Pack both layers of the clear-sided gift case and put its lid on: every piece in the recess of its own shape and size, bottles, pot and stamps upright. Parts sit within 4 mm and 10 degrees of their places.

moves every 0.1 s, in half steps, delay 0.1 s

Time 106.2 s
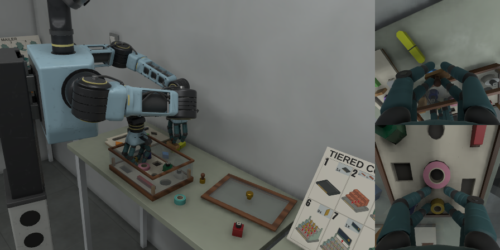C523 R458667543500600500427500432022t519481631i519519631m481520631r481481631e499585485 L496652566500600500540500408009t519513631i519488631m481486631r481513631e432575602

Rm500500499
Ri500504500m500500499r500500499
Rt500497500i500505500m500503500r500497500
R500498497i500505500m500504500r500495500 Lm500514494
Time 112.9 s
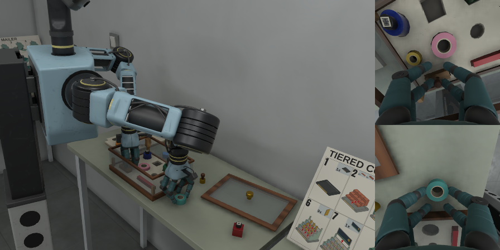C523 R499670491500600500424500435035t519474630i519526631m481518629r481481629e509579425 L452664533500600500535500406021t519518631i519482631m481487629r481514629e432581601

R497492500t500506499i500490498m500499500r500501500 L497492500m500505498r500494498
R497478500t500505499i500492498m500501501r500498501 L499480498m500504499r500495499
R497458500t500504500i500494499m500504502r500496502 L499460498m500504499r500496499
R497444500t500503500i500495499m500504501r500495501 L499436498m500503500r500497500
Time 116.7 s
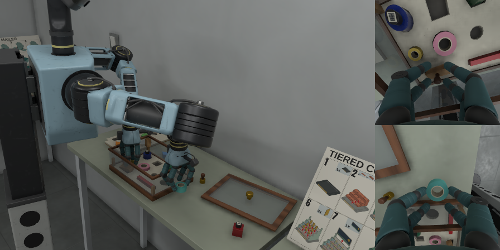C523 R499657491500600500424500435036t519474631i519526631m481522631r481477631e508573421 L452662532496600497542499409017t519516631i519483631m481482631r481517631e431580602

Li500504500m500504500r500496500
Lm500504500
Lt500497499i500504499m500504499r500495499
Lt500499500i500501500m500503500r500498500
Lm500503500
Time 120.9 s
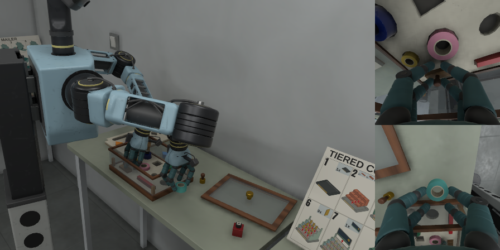C523 R499657491500600500424500435036t519474631i519526631m481522631r481477631e508573421 L453665532468594492531502405009t519513631i519487631m481486632r481513632e435585598

Lt500505500i500495500m500505496r500496496
Lm500504496r500497496
Lm500503497r500497497
Lm500502498r500498498
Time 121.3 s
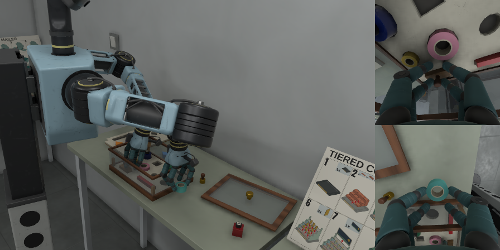C523 R499657491500600500424500435036t519474631i519526631m481522631r481477631e508573421 L453665532468594492531502405019t519518631i519483631m481486630r481514630e435585598

L498498501t500503500i500496500m500499499r500501499
Lm500498499r500502499
Lm500497500r500503500
L497498500m500496501r500504501
L497496500m500496502r500504502
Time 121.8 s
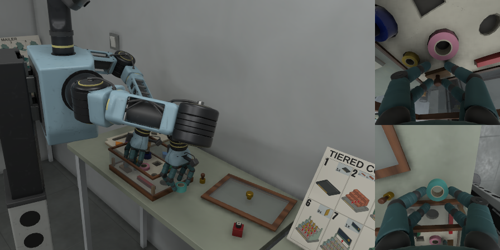C523 R499657491500600500424500435036t519474631i519526631m481522631r481477631e508573421 L453665532468594492531502405025t519520631i519480631m481483629r481517629e434584598

L497492500
R497488500 L497482500t500505500i500495500m500493501r500507501
R497468500 L497468500
R496438501 L497450500
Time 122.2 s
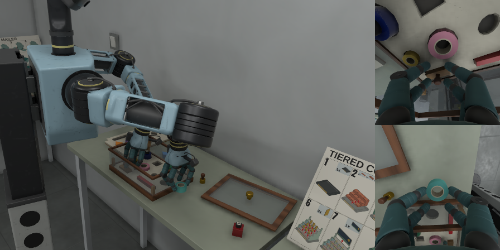C523 R499657491500600500424500435036t519474631i519526631m481522631r481477631e508573421 L453663532468594492531502405030t519523631i519477631m481478631r481522631e434583599

R494412505 L497434500
R482398525500498500500 L505420509502498496500e493454514
R462396557500496500500 L513412523504492492500e484444521
R440420591500494500500 L535416549508484481500
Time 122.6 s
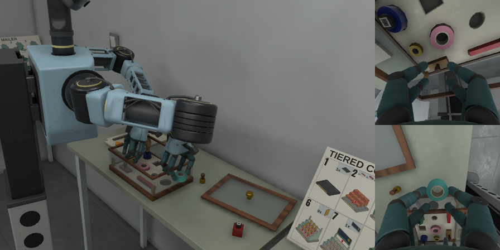C523 R498643493500600500424500435036t519474631i519526631m481522631r481477631e508567421 L453653533470595492531502405035t519525631i519475631m481475631r481526631e433576601

R423460615500492500500 L558434580513472469500
R425520611498492501500 L577458603518464459500
R442578581e515532619 L585476614523460453500
R467614545e508548579 L591488614528458452500
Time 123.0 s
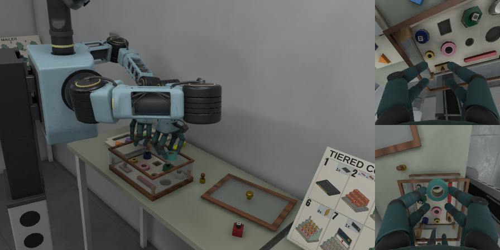C523 R487638510500600499427500432036t519474631i519526631m481522631r481477631e513567443 L463642546487599496546502411035t519525631i519475631m481475631r481526631e424569608

R484626516 L594496614530458452500
R493612501 L595504613534458454500
R497588497 L595512613537458457500e505494496
R499560498 L593522613539458460500
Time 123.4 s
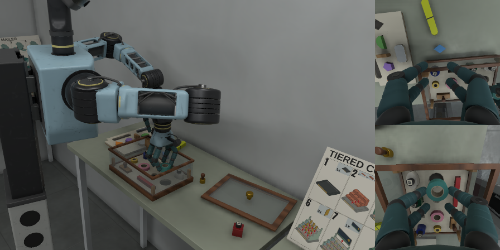C523 R484657514500600499427499431036t519474631i519526631m481522631r481477631e513575450 L480642565513598512566501425035t519525631i519475631m481475631r481526631e420567610

R499536498 L590532610541460461500
R499518498 L581544596537464467500
L566554578532472473500
L545560551524480483500
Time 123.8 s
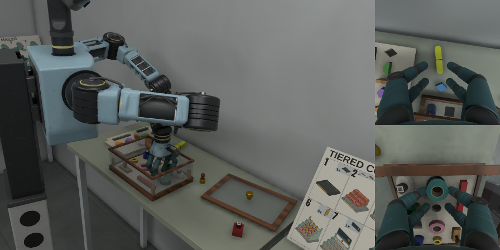C523 R484663514500600499428500431036t519474631i519526631m481522631r481477631e512578450 L495647583526589537582500442035t519525631i519475631m481475631r481526631e426570607

L523556528
L509546511
L501532502
L499518498502500499500
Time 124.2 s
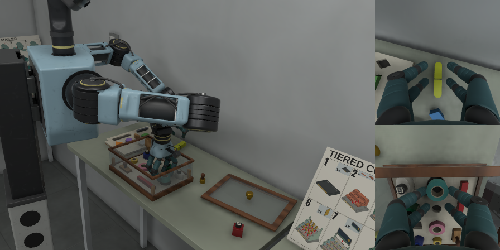C523 R484663514500600500428500431036t519474631i519526631m481522631r481477631e512578450 L499656589528584546585500448035t519525631i519475631m481475631r481526631e429574604

R499500498
hold
hold
hold
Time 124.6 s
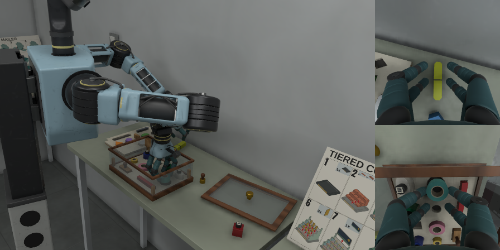C523 R484664514500600500427500431036t519474631i519526631m481522631r481477631e512578450 L499657589528584546585500448035t519525631i519475631m481475631r481526631e430575604

R500500500
R503502500502500499500
R503504500
R503506500
R500508500
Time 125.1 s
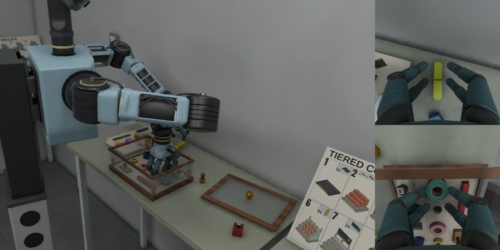C523 R485664514500600500427500431036t519474631i519526631m481522631r481477631e512578450 L499657589528584546585500448035t519525631i519475631m481475631r481526631e430575604

R500510500
R499512498
R499512498
R500510497
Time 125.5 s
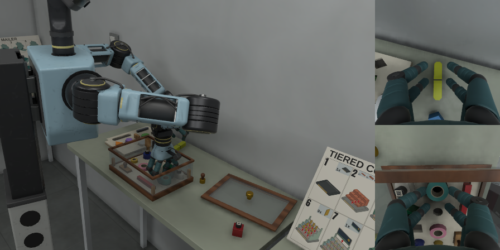C523 R485666514500600500427500431036t519474631i519526631m481522631r481477631e512579450 L499657589528584546585500448035t519525631i519475631m481475631r481526631e430575604

R500506497
R497504500
R494502502
hold
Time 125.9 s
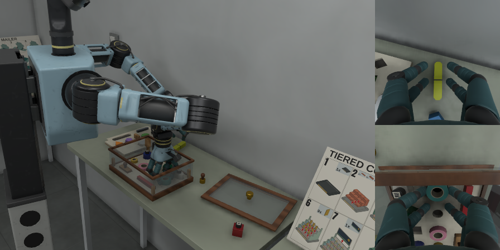C523 R485667514501600500427500431036t519474631i519526631m481522631r481477631e512580451 L499657589528584546585500448035t519525631i519475631m481475631r481526631e430575604

R497500500t500502500i500496499
Rt500501500i500499500
R500500497t500499500i500501500m500501500r500499500
Rt500497500i500504500m500504500r500496500
Rt500496500i500504500m500505500r500495500
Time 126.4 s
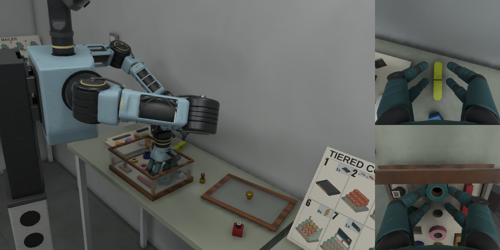C523 R485667514500600500427500431038t519472631i519527631m481523631r481477631e512580451 L499657589528584546585500448035t519525631i519475631m481475631r481526631e430575604

Ri500504500
hold
hold
Rt500497500i500505500m500506500r500496500
R497498500r500495500
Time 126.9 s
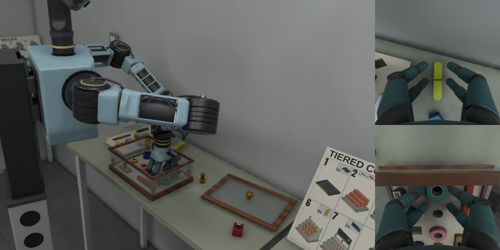C523 R485667514500600500427500431045t519469631i519530631m481527631r481472631e512580450 L499657589528584546585500448035t519525631i519475631m481475631r481526631e430575604

Ri500503500m500505500
Rt499500500i500500501
R499498498t500501500i500499500
R499494498
R499488498
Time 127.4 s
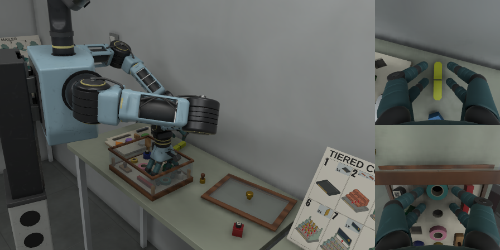C523 R485667514500600500427500431050t518467631i519533631m481532631r481468631e512580450 L499657589528584546585500448035t519525631i519475631m481475631r481526631e430575604

R499472498
R499454498
R499434498
R499424498e503460487
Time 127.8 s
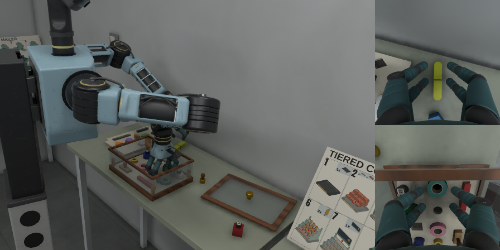C523 R485662514501600500427501431049t519468631i519533631m481532631r481468631e513577449 L499657589528584546585500448035t519525631i519475631m481475631r481526631e430575604

R500426500e502458490
R499440498
R497460500
R497476500
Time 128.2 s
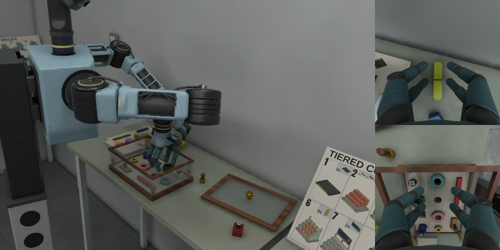C523 R485651514501600500427501431049t519468631i519533631m481532631r481468631e513571447 L499657589528584546585500448035t519525631i519475631m481475631r481526631e430575604

hold
hold
R499498498
hold
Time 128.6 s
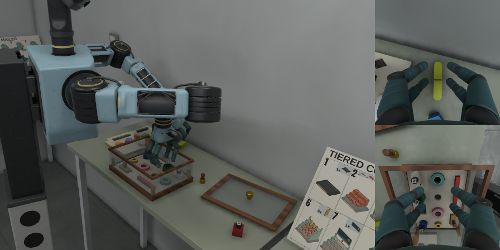C523 R485648514500600500428500431049t519468631i519533631m481532631r481468631e513570447 L499657589528584546585500448035t519525631i519475631m481475631r481526631e430575604

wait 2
R505482493500502500500t500505500i500495500m500495500r500505500
R513468484500504500500
R535460464500510500500t500505500i500495500
R555466444500518500500t500505500i500495500m500496500r500505500
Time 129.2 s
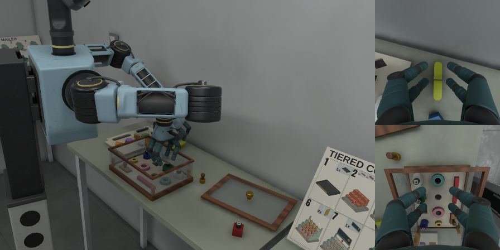C523 R487645512500600500426500433040t519472631i519529631m481528631r481472631e513568443 L499657589528584546585500448035t519525631i519475631m481475631r481526631e430575604

R581474423500526500500t500505500i500495500m500496500
R597484407500532500500t500501500i500499500m500499500r500501500 L499498498
R608492396498534501500t500504499i500494499m500494499r500505499
R612500390498536501500t500501500i500498500m500498500r500502500e457502388
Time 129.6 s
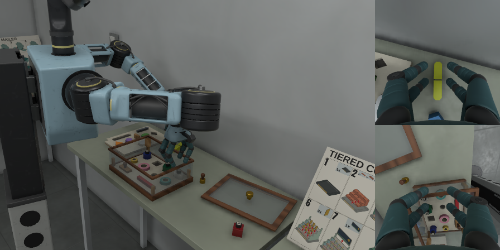C523 R502641498500600501416500446032t519476631i519525631m481525631r481475631e509568424 L499657589528584546585500448035t519525631i519475631m481475631r481526631e430575604

R613506389497538500500t500503499i500495499m500496499r500504499
R615510390499538498500t500499501i500501501m500500501r500500501
R615516390499538498500
R613524392499536498500
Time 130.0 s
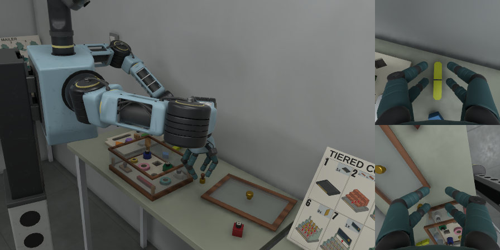C523 R521643480499600501406500465030t519477631i519523631m481523631r481477631e501569408 L499657589528584546585500448035t519525631i519475631m481475631r481526631e430575604

R611532393499536498500
R605538398499534498500
R591544410499530498500
R576550425497524497500
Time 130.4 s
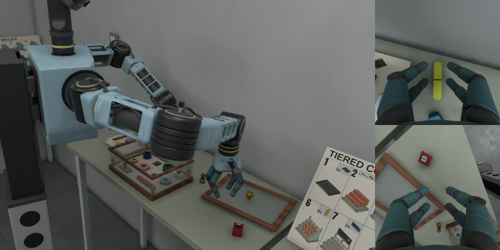C523 R539648463499600501401499483031t519477632i519524632m481523631r481476631e497571403 L499657589528584546585500448035t519525631i519475631m481475631r481526631e430575604

R552550450497518497500
R531546469e513502513
R514532486499506498500e513498515
R508518494e507502512
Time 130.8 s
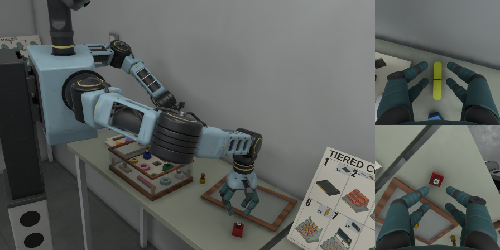C523 R546656456499600501400499491031t519477632i519524632m481523631r481476631e498572404 L499657589528584546585500448035t519525631i519475631m481475631r481526631e430575604

R500508497e504504505
Re503504503
hold
hold
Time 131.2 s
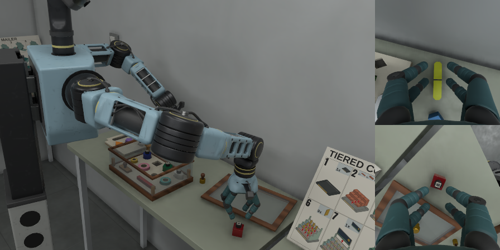C523 R547658456500600500400500492031t519477632i519524632m481523631r481476631e498573404 L499657588528584546585500448035t519525631i519475631m481475631r481526631e430575604

R498498501
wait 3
R497508500 L497512500500502500500
R496516498499502498500 L498524501
R496524498 L498536501
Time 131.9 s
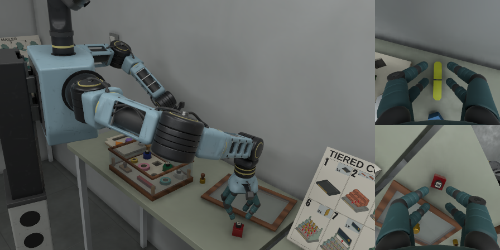C523 R547659456500600500400500492031t519477632i519524632m481523631r481476631e498573405 L499659589528584546585500447035t519525631i519475631m481475631r481526631e430576604

R497526500 L498540501
R496526501 L497538500
R496522501t500506500i500494500m500494500r500506500 L497534500t500495500i500505500m500505500r500495500
R497516500 L497526500
